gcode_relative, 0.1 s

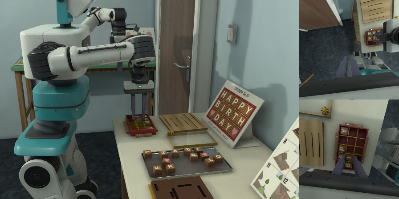R 352 77 38, 0 0 -100, -99 -16 0, 33. L 260 260 218, 0 0 -100, 16 -99 0, 14. Base. Camera 335 -1200 562, 5 94 -33, 100 -5 2

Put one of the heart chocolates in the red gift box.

T1 G91 G1 X-0.1 Y-0.5 Z4.0
